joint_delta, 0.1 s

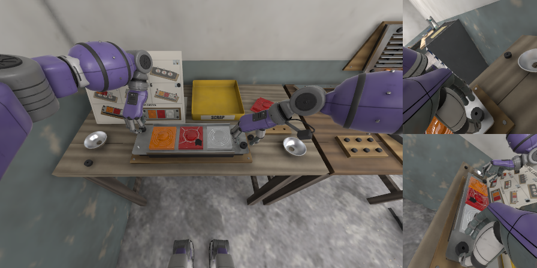R joints 109 61 -119 113 -73 34 139, 390 -156 80, 0 0 -100, 22 98 0, 35, tips 15 22 125, 23 72 125, 6 72 125, -10 40 66. L joints 98 29 -103 59 105 -108 -161, 466 237 80, -1 -1 -100, 98 -20 -1, 35, tips 15 -22 124, 23 -72 126, 6 -72 125, -10 -40 66. Torso joints 507. Base. Head 0 54. Camera 112 0 511, 58 0 -81, 0 -100 0

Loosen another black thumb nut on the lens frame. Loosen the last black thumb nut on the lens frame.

R474491496487492478488488t500507499i500497500m500497499r500500499 L480489499479486515484488t501494499i500503500m500503499r500500500 B500500500 E500499
